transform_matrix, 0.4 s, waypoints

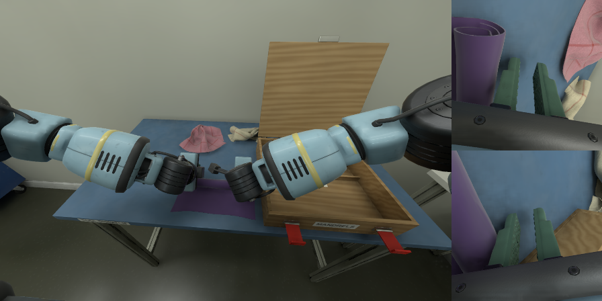R 565 -20 26, 72 -2 -70, 70 1 72, 17. L 564 146 28, 70 0 -71, 71 -1 70, 17. Base. Head 5 42. Camera 207 7 452, 74 6 -67, 9 -100 0
right matrix: 0.008 0.699 0.715 0.565 1.000 0.006 -0.017 -0.020 -0.016 0.715 -0.699 0.026; gripper: 0.017
left matrix: 0.009 0.712 0.702 0.564 1.000 -0.011 -0.001 0.146 0.007 0.702 -0.712 0.028; gripper: 0.017
base: 0.000 0.000 0.000
head: 0.086 0.732

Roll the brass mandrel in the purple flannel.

right matrix: 0.008 0.698 0.716 0.549 1.000 0.005 -0.016 -0.019 -0.015 0.716 -0.697 0.028
left matrix: 0.009 0.711 0.703 0.547 1.000 -0.011 -0.002 0.145 0.007 0.703 -0.711 0.030
head: 0.084 0.732
